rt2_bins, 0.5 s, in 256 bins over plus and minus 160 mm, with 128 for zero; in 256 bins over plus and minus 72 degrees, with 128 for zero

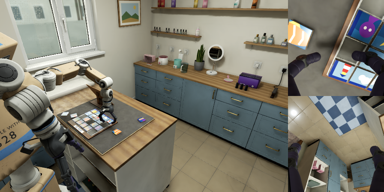R 439 -133 1249, 27 11 -96, -39 92 0, 126, tips 0 -74 146, 0 74 147. L 234 519 899, -1 -13 -99, -100 10 0, 53, tips 0 35 133, 0 -34 134. Base. Camera 703 -439 1675, -18 86 -47, 98 20 0

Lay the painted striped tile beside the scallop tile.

0 128 128 128 128 128 128 0 128 128 128 128 128 128 186 98 118 140 127 81 147 128 128 128 128 128 128 128 128 128
